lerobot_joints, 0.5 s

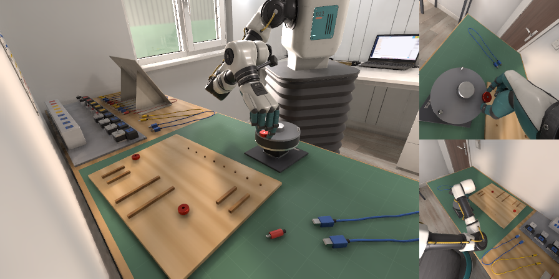R joints 8 42 127 48 -86 3, 437 -300 104, 0 -1 -100, 91 41 -1, 18, tips 15 24 124, 15 69 125, 7 44 73, -10 40 64, -21 39 58. Torso joints 353. Base. Camera 975 -434 387, -88 -3 -48, 1 100 -9
{"j1.pos": 8.3, "j2.pos": 41.7, "j3.pos": 127.4, "j4.pos": 48.3, "j5.pos": -86.3, "j6.pos": 3.3, "grip.pos": 19, "thumb_x.pos": 15.2, "thumb_y.pos": 23.7, "thumb_z.pos": 124.5, "index_x.pos": 15.0, "index_y.pos": 69.4, "index_z.pos": 125.5, "middle_x.pos": 6.6, "middle_y.pos": 43.6, "middle_z.pos": 73.4, "ring_x.pos": -10.0, "ring_y.pos": 40.2, "ring_z.pos": 64.2, "little_x.pos": -21.2, "little_y.pos": 38.6, "little_z.pos": 58.2, "t1.pos": 352.8, "forward.pos": 0.0, "left.pos": 0.0, "turn_left.pos": 0.0}

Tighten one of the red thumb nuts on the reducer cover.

{"j1.pos": 25.2, "j2.pos": 39.9, "j3.pos": 106.7, "j4.pos": 81.6, "j5.pos": -106.2, "j6.pos": -51.8, "grip.pos": 18, "thumb_x.pos": 15.4, "thumb_y.pos": 23.4, "thumb_z.pos": 124.5, "index_x.pos": 15.0, "index_y.pos": 69.2, "index_z.pos": 125.9, "middle_x.pos": 6.5, "middle_y.pos": 44.0, "middle_z.pos": 73.8, "ring_x.pos": -10.0, "ring_y.pos": 40.2, "ring_z.pos": 65.6, "little_x.pos": -21.2, "little_y.pos": 38.5, "little_z.pos": 59.0, "t1.pos": 352.7, "forward.pos": 0.0, "left.pos": 0.1, "turn_left.pos": 0.0}
